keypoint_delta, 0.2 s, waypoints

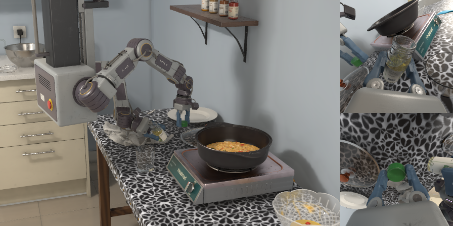R 60 713 2006, -1 100 0, -66 -1 -75, 38. L -43 731 1929, 86 13 -50, -46 63 -62, 39. Base. Camera 869, 0 32 95, 100 0 0

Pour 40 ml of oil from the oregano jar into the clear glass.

R498557500480500469524500531 L492504492521475527483522477 B500500500
